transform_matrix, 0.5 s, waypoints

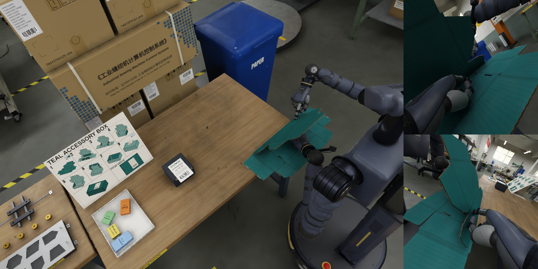R 479 -141 834, -29 12 -95, -3 99 14, 0, tips 33 78 94, 29 119 117, 6 40 64, -10 38 59, -22 38 54. L 387 -10 782, 42 -19 -89, -81 36 -47, 0, tips 33 -81 91, 29 -108 122, 6 -40 64, -10 -37 58, -22 -37 54. Base. Camera -107 773 2047, 55 -28 -79, -60 -79 -14
right matrix: -0.956 -0.034 -0.293 0.479 -0.074 0.989 0.125 -0.141 0.285 0.141 -0.948 0.834; gripper: 0.000; thumb: 0.033 0.078 0.094; index: 0.029 0.119 0.117; middle: 0.006 0.040 0.064; ring: -0.010 0.038 0.059; little: -0.022 0.038 0.054
left matrix: -0.410 -0.808 0.423 0.387 -0.912 0.361 -0.195 -0.010 0.004 -0.465 -0.885 0.782; gripper: 0.000; thumb: 0.033 -0.081 0.091; index: 0.029 -0.108 0.122; middle: 0.006 -0.040 0.064; ring: -0.010 -0.037 0.058; little: -0.022 -0.037 0.054
base: 0.000 0.000 0.000

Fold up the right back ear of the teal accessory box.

right matrix: -0.952 0.048 -0.302 0.528 -0.037 0.962 0.270 -0.150 0.304 0.268 -0.914 0.824; index: 0.037 0.116 0.118; ring: -0.010 0.037 0.059
left matrix: -0.410 -0.822 0.395 0.389 -0.912 0.375 -0.167 -0.009 -0.011 -0.429 -0.903 0.772; thumb: 0.032 -0.076 0.096; index: 0.029 -0.096 0.126; middle: 0.006 -0.041 0.064; ring: -0.010 -0.038 0.058
